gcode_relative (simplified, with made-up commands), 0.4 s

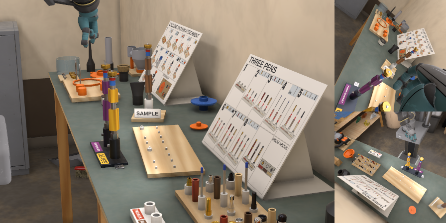R 397 158 1108, 0 0 -100, 43 90 0, 33, tips 13 8 92, 13 71 93, 5 36 62. Base. Camera 163 -1246 1339, 29 92 -28, 95 -30 -1

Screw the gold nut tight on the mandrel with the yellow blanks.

M2
